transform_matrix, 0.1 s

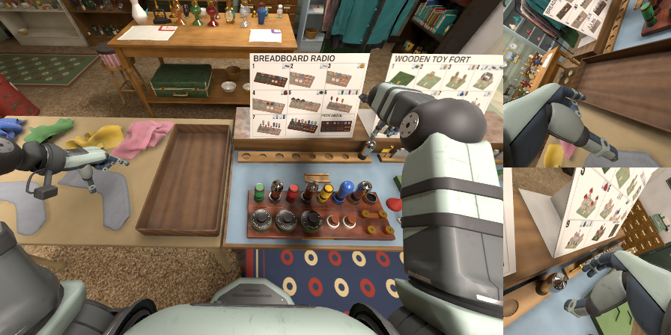R 635 -445 919, -1 2 -100, 34 -94 -2, 51, tips 13 7 104, 20 71 105, 5 72 105, -8 34 55. L 403 388 974, 0 0 -100, -86 50 0, 61, tips 12 11 103, 13 -89 104, 5 -36 62, -9 -34 55. Base. Camera 128 13 1396, 59 0 -81, 2 -100 1
right matrix: 0.942 0.336 -0.006 0.635 0.336 -0.942 0.017 -0.445 0.000 -0.018 -1.000 0.919; gripper: 0.051; thumb: 0.013 0.007 0.104; index: 0.020 0.071 0.105; middle: 0.005 0.072 0.105; ring: -0.008 0.034 0.055
left matrix: -0.503 -0.864 0.003 0.403 -0.864 0.503 -0.004 0.388 0.002 -0.004 -1.000 0.974; gripper: 0.061; thumb: 0.012 0.011 0.103; index: 0.013 -0.089 0.104; middle: 0.005 -0.036 0.062; ring: -0.009 -0.034 0.055
base: 0.000 0.000 0.000

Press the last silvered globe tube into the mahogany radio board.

right matrix: 0.963 0.269 0.003 0.652 0.269 -0.963 0.007 -0.451 0.004 -0.006 -1.000 0.910; gripper: 0.052; index: 0.020 0.072 0.105
left matrix: -0.503 -0.864 0.003 0.402 -0.864 0.503 -0.004 0.387 0.002 -0.004 -1.000 0.975; index: 0.013 -0.090 0.104
